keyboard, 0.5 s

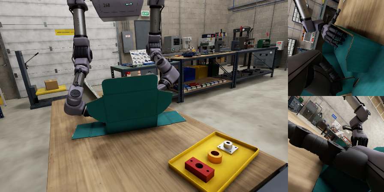R -187 380 765, 45 89 5, 87 -45 21, 59, tips 123 11 37, 24 86 125, 5 84 124, -14 85 122, -36 86 110. L 32 314 736, 2 83 -56, 98 8 15, 0, tips 14 -38 123, 21 -49 125, 5 -51 124, -11 -52 121, -28 -49 109. Base. Camera 378, -2 30 95, 100 7 0

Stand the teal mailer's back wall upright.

R> x2 L> a4 f19 w17 k11 l3
